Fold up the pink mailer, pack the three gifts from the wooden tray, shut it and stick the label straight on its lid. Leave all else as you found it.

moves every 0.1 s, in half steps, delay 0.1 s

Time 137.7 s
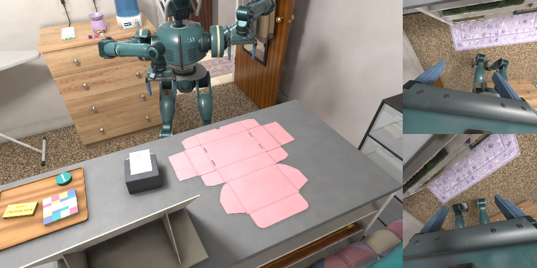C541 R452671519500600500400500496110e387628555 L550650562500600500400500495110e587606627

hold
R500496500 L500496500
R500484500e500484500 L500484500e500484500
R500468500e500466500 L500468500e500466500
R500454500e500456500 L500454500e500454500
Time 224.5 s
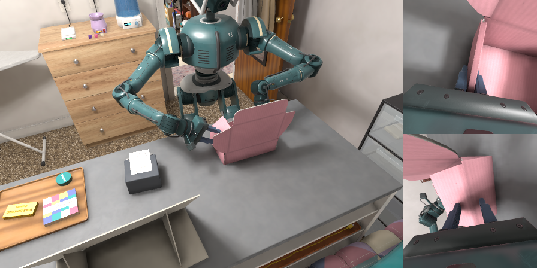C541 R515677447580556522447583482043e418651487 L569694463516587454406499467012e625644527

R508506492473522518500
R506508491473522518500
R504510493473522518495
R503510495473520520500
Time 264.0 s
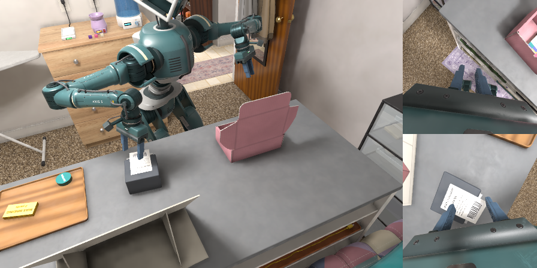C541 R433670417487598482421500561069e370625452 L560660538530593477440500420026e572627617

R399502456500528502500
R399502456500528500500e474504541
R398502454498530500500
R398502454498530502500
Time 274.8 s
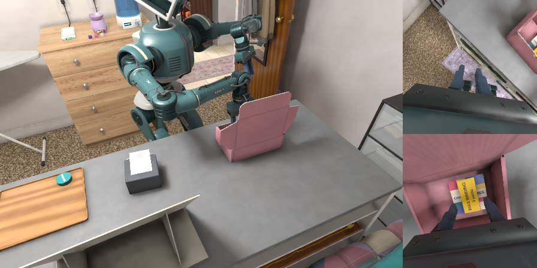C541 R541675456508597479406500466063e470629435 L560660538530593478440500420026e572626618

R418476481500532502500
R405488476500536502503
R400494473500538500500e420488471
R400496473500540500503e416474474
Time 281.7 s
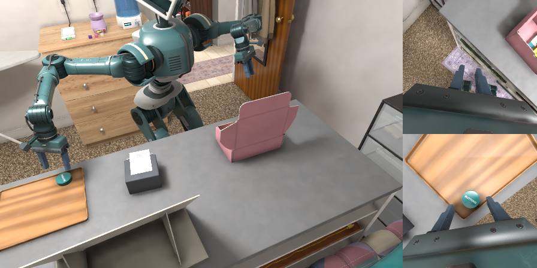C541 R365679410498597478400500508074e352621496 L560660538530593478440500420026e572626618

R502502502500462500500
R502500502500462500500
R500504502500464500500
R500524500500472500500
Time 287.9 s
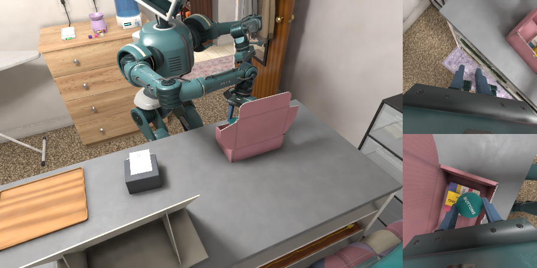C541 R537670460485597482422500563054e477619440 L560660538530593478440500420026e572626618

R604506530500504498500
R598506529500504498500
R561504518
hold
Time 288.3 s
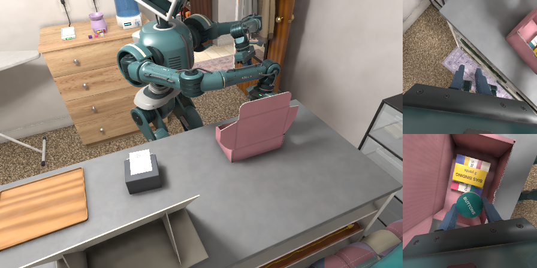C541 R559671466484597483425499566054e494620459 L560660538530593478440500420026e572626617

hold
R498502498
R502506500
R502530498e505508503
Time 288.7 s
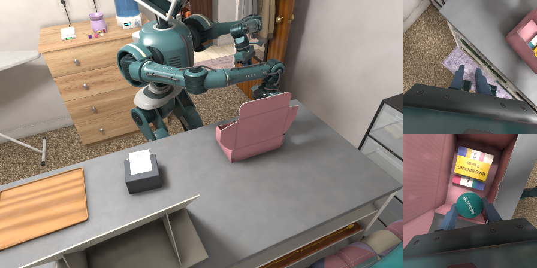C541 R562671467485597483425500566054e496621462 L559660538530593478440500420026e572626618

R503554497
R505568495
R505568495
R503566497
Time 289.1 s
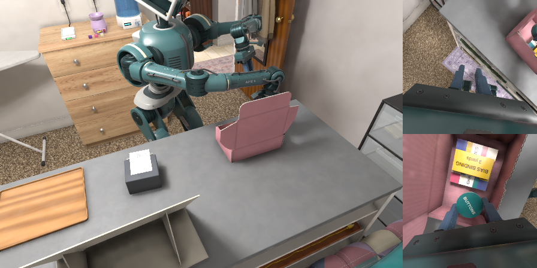C541 R562681467485597483425500566054e497625462 L560660538530593478440500420026e572626618

R503562497
R502550498
R500536498500500500512
R500518500
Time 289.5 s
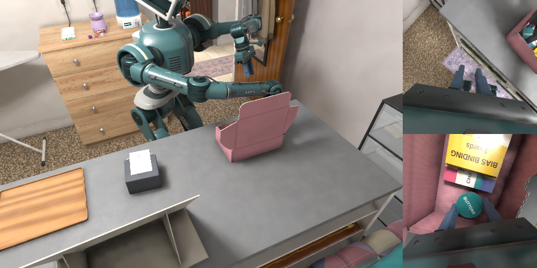C541 R563694466485597483425500566054e498632464 L560660538530593478440500420026e572626618

R500506500
hold
hold
hold
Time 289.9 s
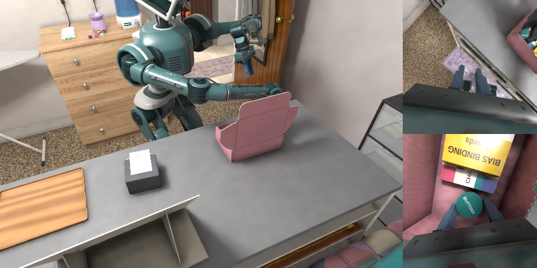C541 R563696466485597483425500566064e498633465 L559660538530593477440500420026e572626618

hold
hold
R500480498
R500456498
R500430500e496458491
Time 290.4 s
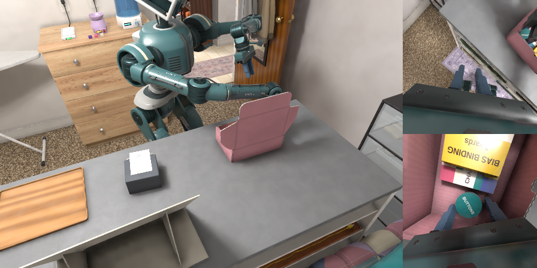C541 R563695466485597483425500566066e498633464 L560660538530593478440500420026e572626618

R500416502e499450496
R500408502e498450498
R497412503500498500500e497454497
R483442502498484500500
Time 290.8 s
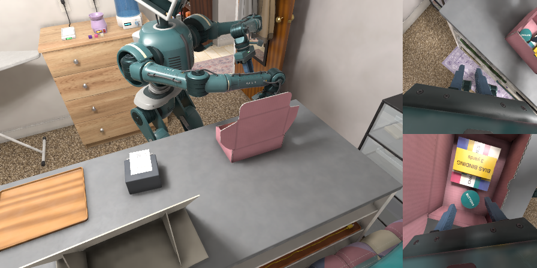C541 R563678466485597483425500566066e497623463 L560660538530593477440500420026e572626618

R469474501496470501500
R463490500496464501500
R463492502498464500500
R462492504498464500500
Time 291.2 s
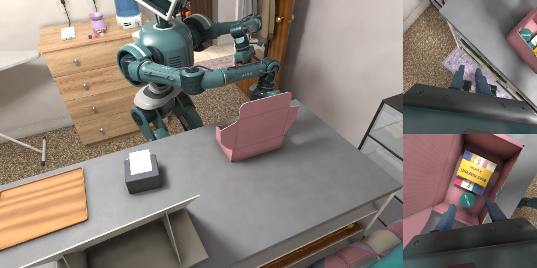C541 R558670466489597478414502552066e492618456 L560660538530593478440500420026e572626618

R460492503498462502500
R463492502496462501500e468484468
R463492502496464501500
R463490502496464501500
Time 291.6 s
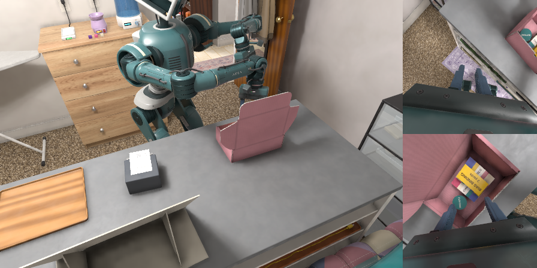C541 R550668467496596474403503526066e485616448 L560660538530593477440500420026e572626618

R465492502498464500500
R464490504498464500500
R462490504496464501500
R462490504496464501500
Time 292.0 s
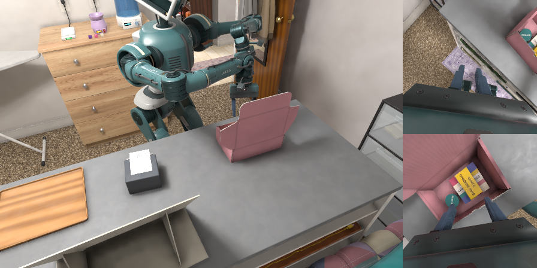C541 R542666467504596471400504499066e478614441 L560660538530593478440500420026e572626618

R464492504498464502500
R464492504498462502500
R462492504496462499500
R462492504496464499500e461490481
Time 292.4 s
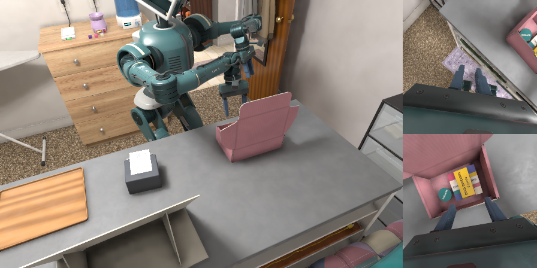C541 R534664468512595470404503472066e470613436 L560660538530593478440500420026e572626618

R464490504496464501500e459488480
R464490504498464502500
R464492504498464502500
R462492506496464499500
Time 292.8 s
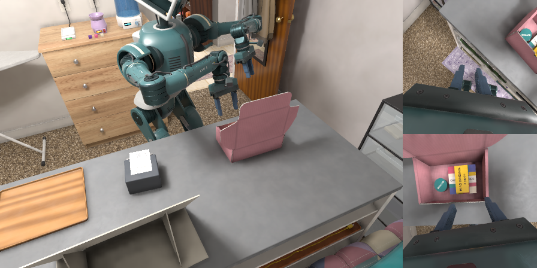C541 R526662469520594472415502447066e462611432 L560660538530593477440500420026e572626618

R462490506496462499500
R462490506496462501500
R466492505498466502500
R479496503498480500500
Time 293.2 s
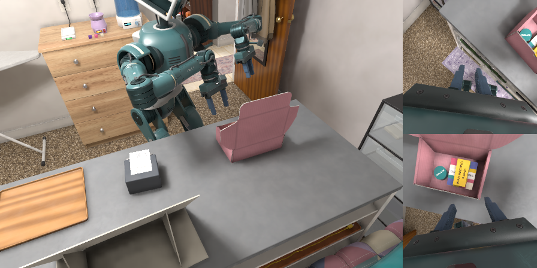C541 R518660470528593476433501426066e452612428 L560660538530593477440500420026e572626618

R491500502500492500500
hold
R502500500
hold
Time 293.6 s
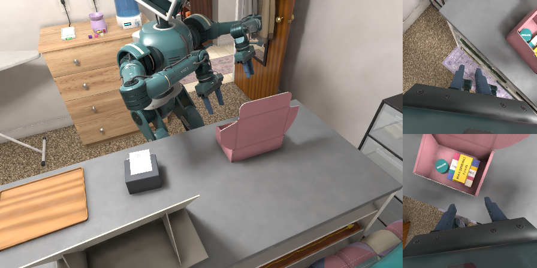C541 R515660471530593478441500420066e449612427 L560660538530593478440500420026e572626618

B501504494
B503509485
B505516475
B507521465
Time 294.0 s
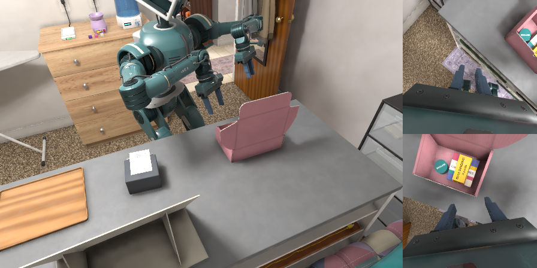C541 R515660470530593477439500421066e448612428 L560660537530593477439500421026e574626616

B509527457
B511531450
B512533446
B513534442
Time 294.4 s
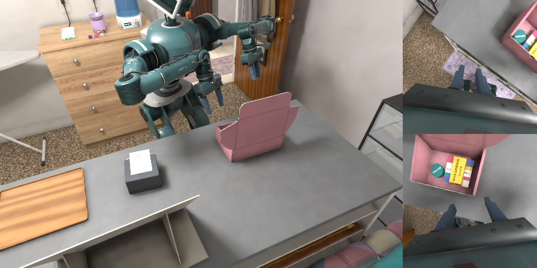C541 R514660470527593474430500429066e442612436 L567660530527593474430500429026e590626608

B513535441
B513534444
B512532448
B510528453
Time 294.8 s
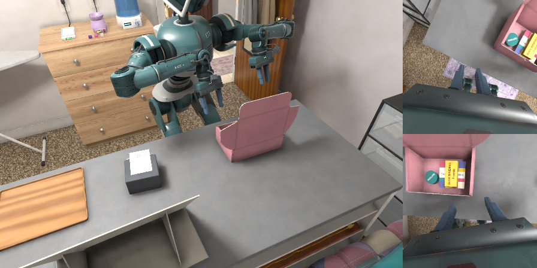C541 R512660469522593470419500442066e436612448 L575660520522593469419500442026e611626592

B508524460
R498500500 B506518469
B504513479
B502506490
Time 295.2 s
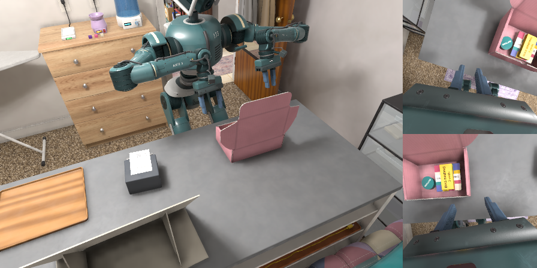C541 R511660469518593467412500452066e432612457 L579660511518593467412500452026e624626578

hold
hold
hold
hold
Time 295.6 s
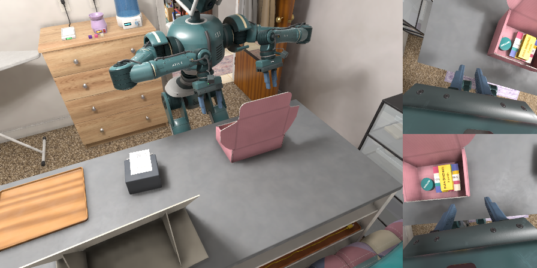C541 R511660468517593467411500454066e432612458 L579660510517593467411500454026e625626576

R503488486502486502497
R506474473502470502496 L501498496500502500503
R508468467503464503500 L501486480502516500500
R507470469503464505500 L502474464504530499500
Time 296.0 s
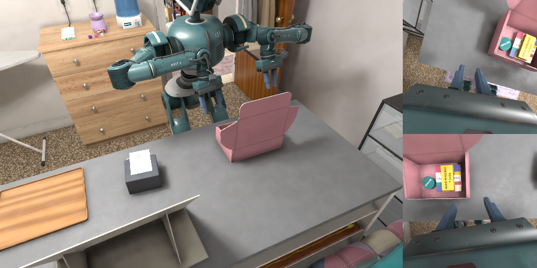C541 R511657466520593470417500445062e430612459 L580660510517593467411500454028e625626576

R509470469501464504500 L504466454506536499500
R509470469502464502496 L504466454506538499503
R507468469503464503500 L504466454504538499500
R505470468503464505500 L503466453504538499500
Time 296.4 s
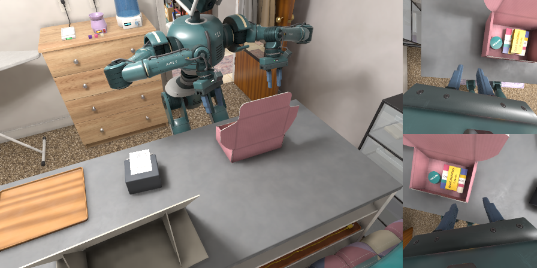C541 R513651459524594477434499425058e427612459 L580654501509594467403501477032e624624572

R507470469501464504500 L503468453506538501500
R508470467501464504496 L504468456506538501503
R508472467503464505500 L506468454504536499500
R508476467503464505500e515494497 L505470452504536499500
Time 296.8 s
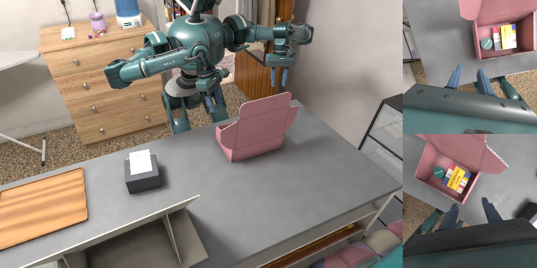C541 R515644452526595486457498410054e428611459 L581647491500595470400501505035e623623564

R510480463502462502500e517492498 L505474450504538499500
R511484461502464502496 L508478448506538499504
R511486461501464504500 L510480447504538499500
R511488460503464505500 L511484443504538499500
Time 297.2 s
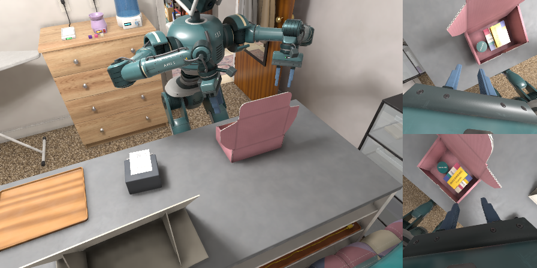C541 R516640445526596495482499402050e432610459 L583641481492596475405501532039e619620555

R512492458503464505500 L511490441504538499500
R512496456501464504496 L512494437506538499504
R513498454501464504500 L513496435504538499500
R513498454501464504500 L515496436504536499500
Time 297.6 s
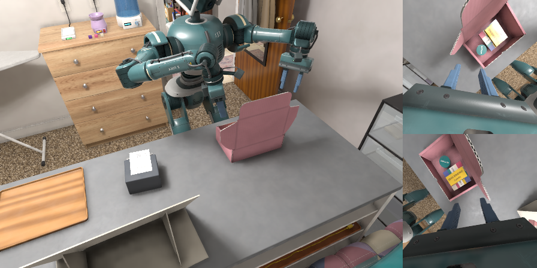C541 R519637436523597503509501400046e440610457 L585638469486597482418499557043e612618543

R513498454502464502500 L515496434504536499500
R512498458502466502500 L514498438504536499500
R508498473502478502500 L509498461502524498500
R504498491500492502497
